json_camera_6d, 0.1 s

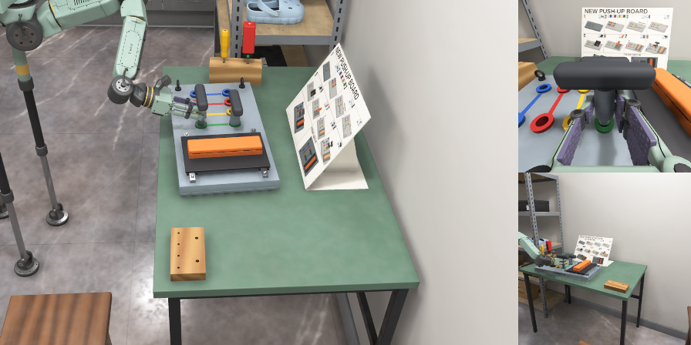R -192 -199 1923, 91 19 37, 17 64 -75, 32. Base. Camera 1197, 6 -76 -64
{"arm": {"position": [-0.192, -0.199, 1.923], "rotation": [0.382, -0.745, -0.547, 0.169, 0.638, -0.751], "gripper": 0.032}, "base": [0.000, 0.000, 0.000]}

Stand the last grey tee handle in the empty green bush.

{"arm": {"position": [-0.192, -0.197, 1.925], "rotation": [0.382, -0.745, -0.547, 0.170, 0.638, -0.751], "gripper": 0.022}, "base": [0.000, 0.000, 0.000]}
